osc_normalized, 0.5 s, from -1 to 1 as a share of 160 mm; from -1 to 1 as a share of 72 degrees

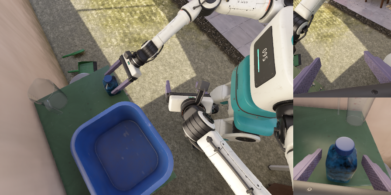R 724 111 83, 66 49 -57, 59 -80 0, 100. L 389 114 217, 13 -76 -64, -98 -17 0, 108. Camera 458 410 767, 10 -35 -93, -97 -23 -1

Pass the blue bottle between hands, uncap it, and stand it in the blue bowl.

[-0.005, -0.002, -0.161, 0.000, 0.000, 0.000, -0.56, 0.000, 0.000, 0.000, 0.000, 0.000, 0.000, -0.69]
